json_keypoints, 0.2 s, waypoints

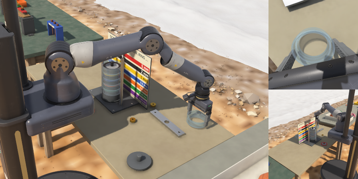R 641 -260 36, 1 0 -100, -1 100 0, 102. Base. Camera -382 -1077 975, 51 67 -53, 81 -58 5
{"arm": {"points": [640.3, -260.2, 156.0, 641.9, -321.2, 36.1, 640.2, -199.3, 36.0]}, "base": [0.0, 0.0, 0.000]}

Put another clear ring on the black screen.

{"arm": {"points": [615.9, -243.0, 186.0, 617.0, -298.8, 66.0, 616.2, -186.8, 66.1]}, "base": [0.0, 0.4, 0.000]}
